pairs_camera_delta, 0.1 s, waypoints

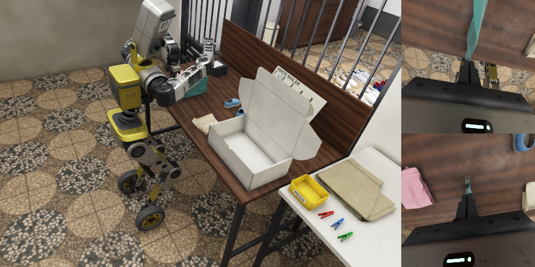R 29 -381 1835, -8 76 65, 49 60 -64, 2. L -172 -319 1738, -8 76 64, 49 59 -64, 2. Base. Camera 1824, 8 -76 -64

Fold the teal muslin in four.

R: grip=-2 | L: position x=-2 y=+1 z=-2 grip=-2 | base forward=+0 left=+0 turn_left=+0.0
